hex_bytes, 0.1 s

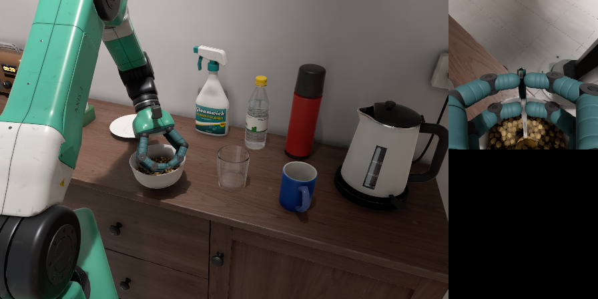R -111 497 665, 34 74 -59, -89 4 -46, 3, tips 18 -10 130, 18 9 131, -18 9 130, -18 -9 130. Camera 579, 2 54 84, 100 -4 0

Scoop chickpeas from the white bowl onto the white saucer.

7DF80280E7FF77F805FFF800800800800800800800800800800800800
